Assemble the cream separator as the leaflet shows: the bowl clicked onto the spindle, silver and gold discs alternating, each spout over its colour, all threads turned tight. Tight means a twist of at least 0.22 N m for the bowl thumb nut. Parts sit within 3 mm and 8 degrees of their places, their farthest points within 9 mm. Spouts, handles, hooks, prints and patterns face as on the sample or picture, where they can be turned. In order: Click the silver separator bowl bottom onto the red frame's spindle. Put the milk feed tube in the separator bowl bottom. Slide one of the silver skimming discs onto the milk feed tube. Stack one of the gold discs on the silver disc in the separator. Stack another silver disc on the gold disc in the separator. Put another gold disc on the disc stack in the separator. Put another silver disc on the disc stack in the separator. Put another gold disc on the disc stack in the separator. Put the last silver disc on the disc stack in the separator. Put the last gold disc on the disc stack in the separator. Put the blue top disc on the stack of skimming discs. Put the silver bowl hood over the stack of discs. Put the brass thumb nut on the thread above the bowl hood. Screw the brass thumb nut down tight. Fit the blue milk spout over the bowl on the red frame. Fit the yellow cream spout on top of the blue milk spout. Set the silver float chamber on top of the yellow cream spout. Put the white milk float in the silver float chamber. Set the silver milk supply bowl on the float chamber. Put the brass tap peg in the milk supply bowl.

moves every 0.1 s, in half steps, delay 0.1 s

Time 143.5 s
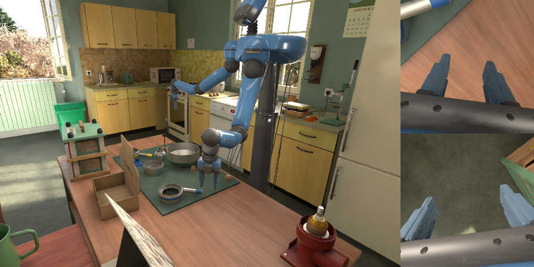C520 R437624793500600500515500401094e496569738 L506637479500600500598500478050e546599546

B530445501
B529447501
B528450502
B526454502
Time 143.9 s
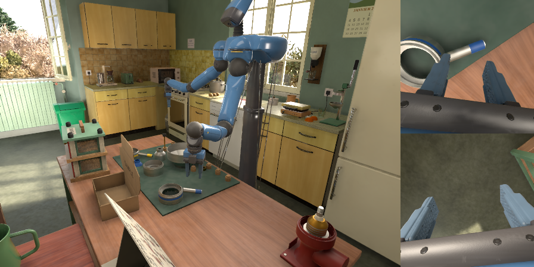C520 R422624812500600500515500401094e483569755 L492637498500600500598500478050e534599562

B522461501
R502496496 B517470500
B512479500
B506489501
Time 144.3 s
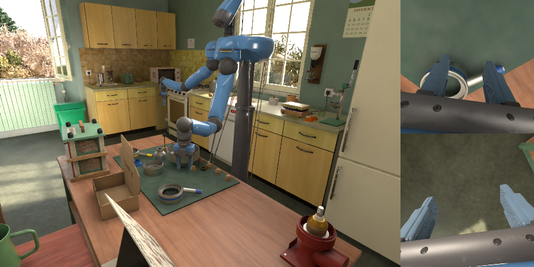C520 R409625827500600500515500401094e469569773 L480637514500600499598500479050e520599580

hold
hold
L502502496
hold
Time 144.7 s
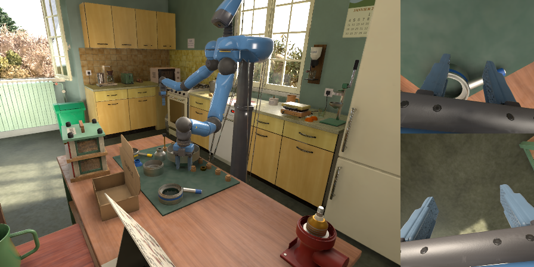C520 R409623826500600500515500401094e468569773 L481637514500600500598500479050e520599581

hold
hold
hold
hold
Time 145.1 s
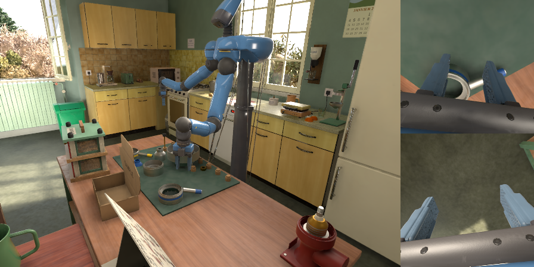C520 R409624827500600500515500401094e468569773 L480637514500600500598500479050e520599581

hold
hold
L480502516500502500500
L457504535500504500500
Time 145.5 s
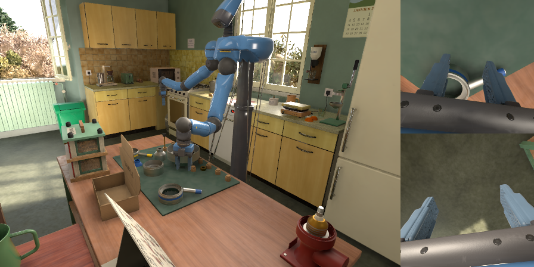C520 R409624827500600500516500401094e468569773 L480637514500600500598500479050e520599581

L437508548500506500500
L424510559500506500500
L417512564500508500500
L417512564500510500500
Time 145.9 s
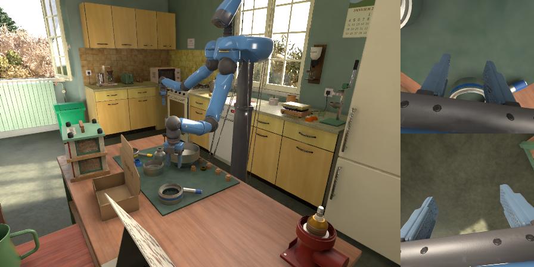C520 R409624827500600500515500401094e468569773 L465639526500600500597500474050e516600585

L418510562500510500500
L418510562502512500500
L417510564502514502500
L419510564500514502500
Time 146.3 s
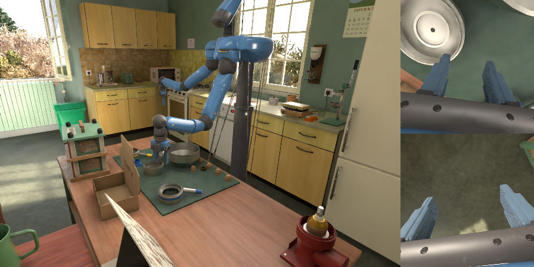C520 R409624827500600500515500401094e468569773 L444642542500600500593500464050e506598590

L417510564500512500500
L416510562500512500500
L418510562500512502500
L419512564502510502500
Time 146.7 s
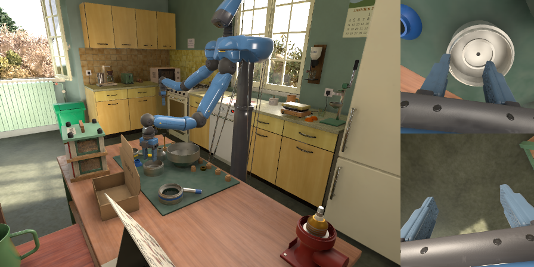C520 R409624827500600500515500401094e468569773 L425645556500600499590499456050e496593593

L419516562502508500500
L424520559500508500500
L440520547
L458516533500502502500
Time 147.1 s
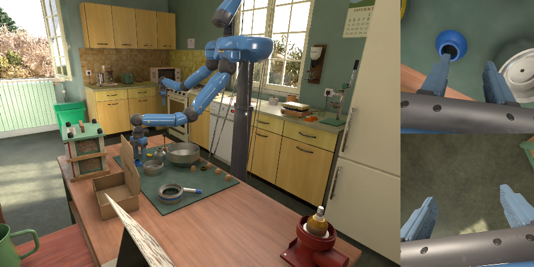C520 R409624827500600500515500401094e468569773 L409649569501600500587499451050e483586596

L478508517
hold
hold
hold
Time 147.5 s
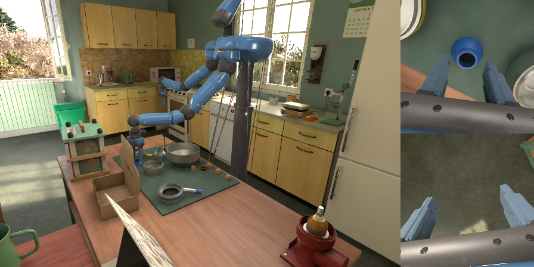C520 R409624827500600500515500401094e468569773 L406650571500600500587500451050e481584596

L500514498
L500528500
L500528500
L500524500
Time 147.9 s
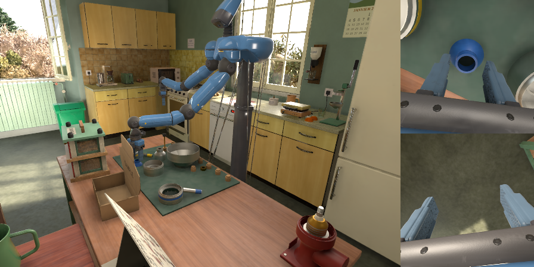C520 R409624827500600500515500401094e468569773 L406655571500600500587500451050e481583596

L502514500
hold
hold
L500498500500502500473
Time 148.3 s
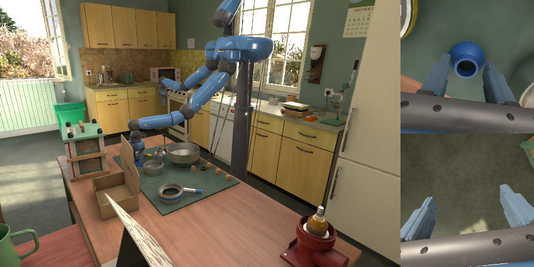C520 R409624827500600500515500401094e468569773 L406657571500600500587500451050e480583596

hold
hold
hold
hold
